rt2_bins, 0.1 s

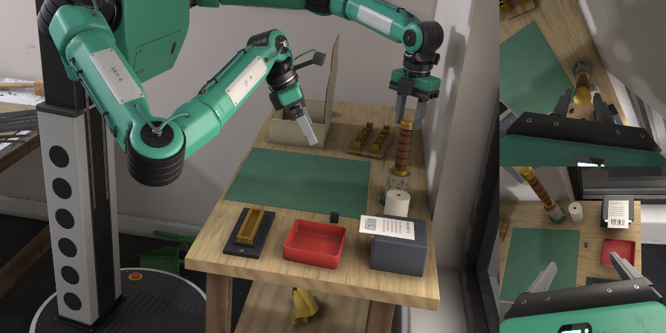R 557 -61 234, 46 19 -87, 37 -93 0, 106. L 754 135 223, -1 0 -100, 87 -49 -1, 43. Base. Camera 868 -1295 716, -31 85 -42, 93 36 4

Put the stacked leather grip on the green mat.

0 128 128 128 128 128 128 9 128 128 126 128 128 116 155 128 128 128
